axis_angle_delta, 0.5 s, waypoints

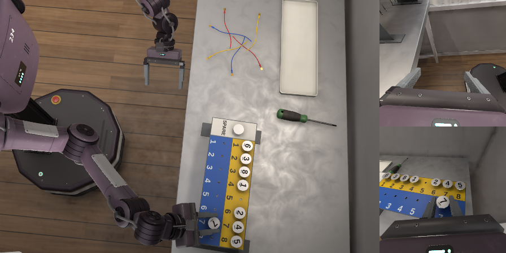R 711 -377 143, 77 16 -61, 21 -98 1, 32. L 510 87 6, 2 -76 -65, -99 8 -13, 110. Camera 655 -448 1277, -3 29 -96, 100 10 0

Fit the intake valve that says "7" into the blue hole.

right position: 0.0 0.1 -1.8; rotation: 0.00 -1.00 -0.01 0.9; gripper: 4.5
left position: 0.0 0.0 0.0; rotation: 0.15 -0.99 0.05 0.1
